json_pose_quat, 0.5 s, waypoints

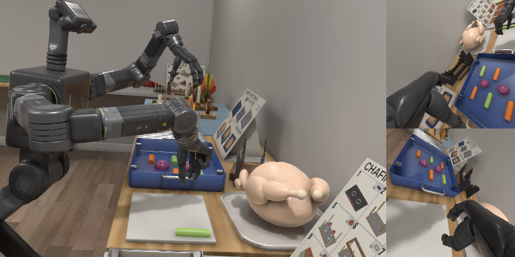R 503 -239 968, 0 1 -100, 38 92 1, 40, tips 15 19 124, 24 74 125, 6 74 125, -10 40 66, -21 39 60. L 421 291 1183, 0 0 -100, -91 42 0, 96, tips 15 12 123, 21 -106 124, 4 -106 125, -13 -107 122, -28 -104 102. Base. Camera 574 -1347 1349, -6 98 -21, 99 8 8
{"right": {"position": [0.503, -0.239, 0.968], "rotation": [0.001, 0.196, 0.981, 0.005], "gripper": 0.040, "thumb": [0.015, 0.019, 0.124], "index": [0.024, 0.074, 0.125], "middle": [0.006, 0.074, 0.125], "ring": [-0.010, 0.040, 0.066], "little": [-0.021, 0.039, 0.060]}, "left": {"position": [0.421, 0.291, 1.183], "rotation": [0.001, -0.539, 0.842, -0.001], "gripper": 0.096, "thumb": [0.015, 0.012, 0.123], "index": [0.021, -0.106, 0.124], "middle": [0.004, -0.106, 0.125], "ring": [-0.013, -0.107, 0.122], "little": [-0.028, -0.104, 0.102]}, "base": [0.000, 0.000, 0.000]}

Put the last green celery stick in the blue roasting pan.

{"right": {"position": [0.533, -0.386, 0.949], "rotation": [-0.003, -0.040, 0.999, 0.002], "gripper": 0.039, "index": [0.024, 0.073, 0.125], "middle": [0.007, 0.074, 0.125], "little": [-0.021, 0.039, 0.059]}, "left": {"rotation": [0.000, -0.539, 0.842, -0.001]}}
